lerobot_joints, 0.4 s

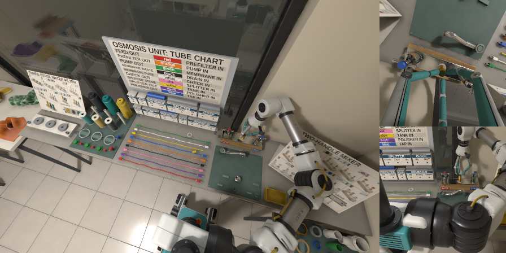R joints 90 34 -75 70 -94 98 130, 647 -143 112, 0 7 -100, 7 100 7, 21, tips 0 -17 199, 15 9 200, -15 9 200. Torso joints 311. Base. Camera 99 17 975, 47 19 -86, 36 -93 -1
{"j1.pos": 90.1, "j2.pos": 33.6, "j3.pos": -75.4, "j4.pos": 69.9, "j5.pos": -94.3, "j6.pos": 98.4, "j7.pos": 129.7, "grip.pos": 12, "thumb_x.pos": 0.0, "thumb_y.pos": -16.7, "thumb_z.pos": 199.1, "index_x.pos": 14.6, "index_y.pos": 8.8, "index_z.pos": 199.8, "middle_x.pos": -14.5, "middle_y.pos": 8.9, "middle_z.pos": 199.5, "t1.pos": 311.4, "forward.pos": 0.0, "left.pos": 0.0, "turn_left.pos": 0.0}

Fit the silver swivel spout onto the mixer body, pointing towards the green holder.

{"j1.pos": 90.8, "j2.pos": 33.2, "j3.pos": -75.5, "j4.pos": 73.6, "j5.pos": -93.4, "j6.pos": 100.0, "j7.pos": 119.0, "grip.pos": 12, "thumb_x.pos": 0.0, "thumb_y.pos": -16.1, "thumb_z.pos": 199.0, "index_x.pos": 14.2, "index_y.pos": 8.9, "index_z.pos": 199.7, "middle_x.pos": -14.1, "middle_y.pos": 8.6, "middle_z.pos": 199.5, "t1.pos": 311.4, "forward.pos": 0.0, "left.pos": 0.0, "turn_left.pos": 0.0}
